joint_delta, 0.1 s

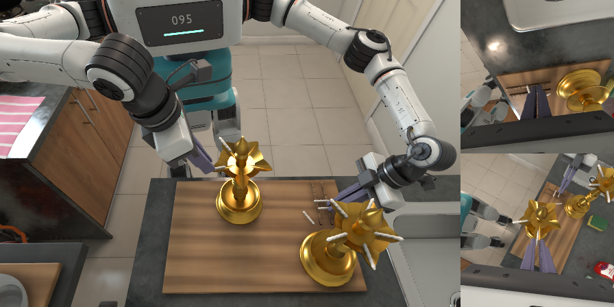R joints 108 21 -92 81 -63 82 -37, 489 -5 249, -4 32 -95, 99 11 0, 10. L joints 78 44 -82 51 -71 86 83, 559 313 46, -9 -42 -90, 98 -20 0, 4. Torso joints 378. Base. Camera 781 -15 675, -58 12 -81, 21 98 -1

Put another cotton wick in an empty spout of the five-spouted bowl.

R530536497553499490603500 L539533499558486523547496 B500500500
